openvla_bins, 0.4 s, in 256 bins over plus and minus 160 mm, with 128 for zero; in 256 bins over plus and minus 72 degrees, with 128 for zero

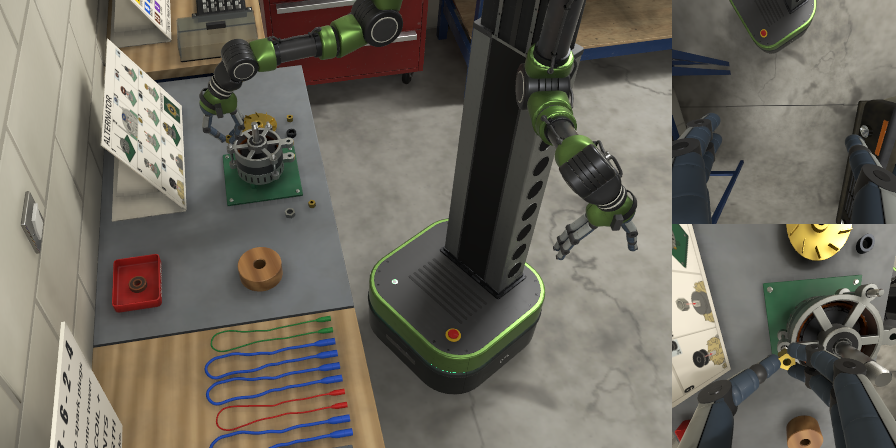R -276 -222 1889, 7 64 76, 98 -18 5, 6, tips 0 -12 144, 12 12 146, -12 10 146. L 524 47 1499, 3 65 76, 100 -6 2, 126, tips 0 75 145, 12 -74 147, -12 -74 147. Base. Camera 1439, -3 -65 -76

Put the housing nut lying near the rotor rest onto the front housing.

128 128 128 128 128 128 0 128 128 128 128 127 127 128 128 128 128 128 128 128 128 128 255 128 128 128 128 128 128 128 128 128 128 128 128
